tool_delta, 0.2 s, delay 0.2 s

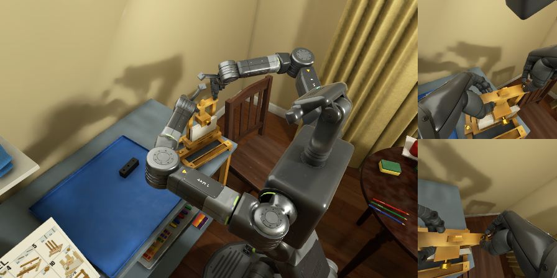R 82 824 1076, 0 100 1, -22 -1 98, 6, tips 17 32 125, 15 62 126, 6 44 75, -10 40 66, -21 39 60. L -1 842 1002, 49 77 42, 65 1 -76, 20, tips 15 -30 124, 25 -65 125, 6 -65 125, -10 -43 56, -22 -42 51. Base. Camera 1137, 5 72 70, 100 -7 0

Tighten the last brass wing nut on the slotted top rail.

R500500500500500466494t511507498i499496499m500500500r500500501l501500500 L498502505499500500485t499475491i497514496m500513495r500501500l500500500 B500500500
